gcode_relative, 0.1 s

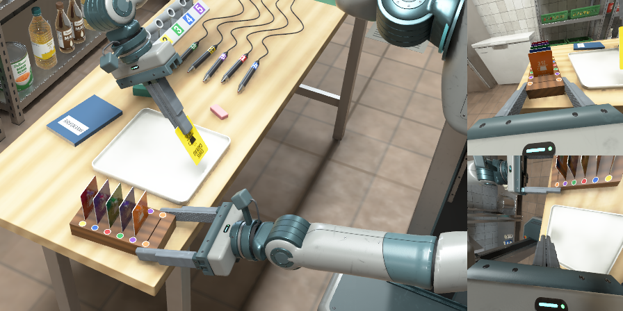R 333 -565 972, -1 55 -84, 3 -84 -55, 0. L 521 -518 881, 10 -93 -34, -99 -10 0, 88. Camera 1133 -100 1789, -66 -29 -69, -44 90 4

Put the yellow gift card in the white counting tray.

T1 G91 G1 X-14.7 Y-2.9 Z-7.5 A2.1 B0.3 C-0.5 S0.0
T2 G91 G1 X0.0 Y0.0 Z0.0 A0.0 B0.0 C0.0 S77.4
